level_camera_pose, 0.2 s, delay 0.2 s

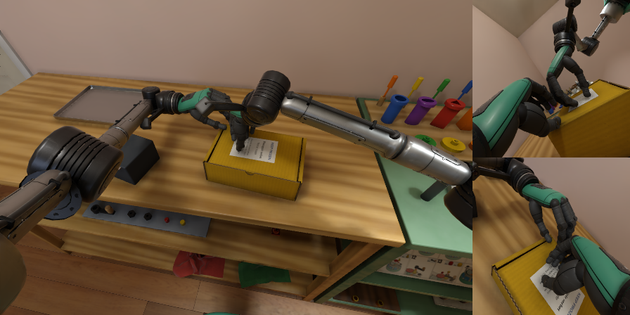R -2 382 404, -9 100 0, -18 -1 98, 23, tips 15 28 124, 21 65 125, 4 66 125, -13 66 122, -27 69 109. L -32 371 469, 79 59 -19, -57 81 13, 21, tips 16 -29 124, 21 -65 125, 4 -65 126, -13 -66 122, -28 -68 109. Base. Head 9 43. Camera 1337, -1 74 67, 100 1 0
R500596351491600500482499598023t500500500i500500500m500500500r500500500l500500500 L492593367579559481443581513021t500500500i500500500m500500500r500500500l500500500 B500500500 E500500

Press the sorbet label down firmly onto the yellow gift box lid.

R498597349491600499481499598027m500507503l500501500 L492594367579559481443581513037t497516502
